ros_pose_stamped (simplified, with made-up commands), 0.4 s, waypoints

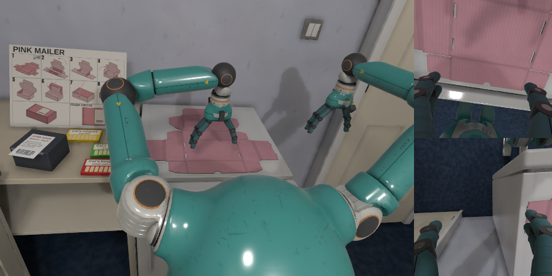R 460 -399 149, 0 0 -100, 0 100 0, 126, tips 0 -75 146, 12 74 147, -12 74 147. L 442 19 102, 0 0 -100, 11 -99 0, 126, tips 0 75 145, 12 -74 147, -12 -74 147. Base. Camera -311 214 627, 81 -18 -55, -15 -98 11
right_pose: {position: {x: 0.4599, y: -0.3990, z: 0.1494}, orientation: {x: 0.000, y: 1.000, z: 0.000, w: 0.000}}
right_gripper: {position: 0.1261}
right_thumb: {thumb_x: 0.0000, thumb_y: -0.0749, thumb_z: 0.1456}
right_index: {index_x: 0.0115, index_y: 0.0736, index_z: 0.1467}
right_middle: {middle_x: -0.0115, middle_y: 0.0736, middle_z: 0.1467}
left_pose: {position: {x: 0.4422, y: 0.0191, z: 0.1016}, orientation: {x: -0.999, y: -0.054, z: 0.000, w: 0.000}}
left_gripper: {position: 0.1261}
left_thumb: {thumb_x: 0.0000, thumb_y: 0.0752, thumb_z: 0.1454}
left_index: {index_x: 0.0115, index_y: -0.0741, index_z: 0.1465}
left_middle: {middle_x: -0.0115, middle_y: -0.0741, middle_z: 0.1465}
base: {forward: 0.0000, left: 0.0000, turn_left: 0.000}

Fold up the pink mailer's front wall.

right_pose: {position: {x: 0.4600, y: -0.3989, z: 0.1495}, orientation: {x: 0.000, y: 1.000, z: 0.000, w: 0.000}}
left_pose: {position: {x: 0.4657, y: 0.0303, z: 0.1079}, orientation: {x: -0.908, y: -0.418, z: 0.000, w: 0.000}}
